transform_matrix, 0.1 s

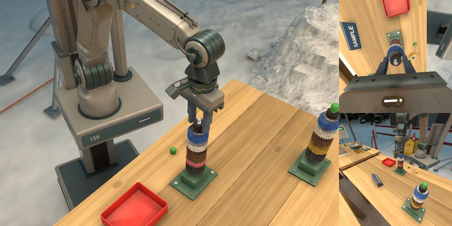R 529 131 244, 0 1 -100, -98 -20 0, 41. Camera 1070 -262 869, -65 37 -67, 49 87 0
matrix: 0.204 -0.979 -0.002 0.529 -0.979 -0.204 0.007 0.131 -0.007 0.000 -1.000 0.244; gripper: 0.041

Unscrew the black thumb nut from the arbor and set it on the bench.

matrix: -0.346 -0.938 -0.001 0.529 -0.938 0.346 0.002 0.131 -0.002 0.001 -1.000 0.244
